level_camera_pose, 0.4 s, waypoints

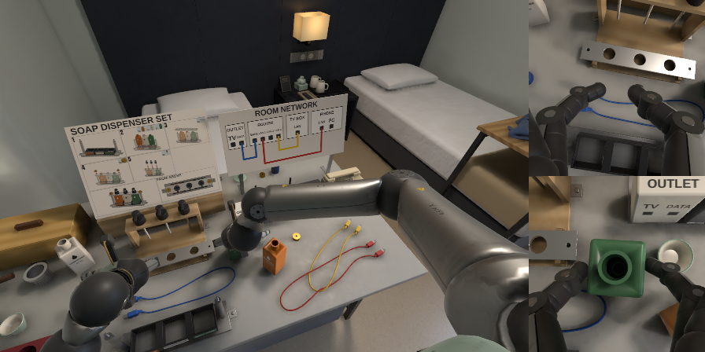R -93 661 440, -22 83 52, 92 -1 39, 56, tips 0 -39 145, 23 102 129, 0 35 147, -23 102 129. L -312 576 293, -26 76 60, 91 -2 42, 22, tips 0 21 145, 23 -102 130, 0 -19 147, -23 -102 130. Base. Camera 1542, 0 68 74, 100 0 0
R477665360478583552592499539056t500500500i500500500m500500500r500500500 L422644323474576560591498542022t500500500i500500500m500500500r500500500 B500500500

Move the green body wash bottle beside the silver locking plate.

R477665360478583552592499539034t500525494i500496504m500464487r500496504 Lt500501500i500499499r500499499
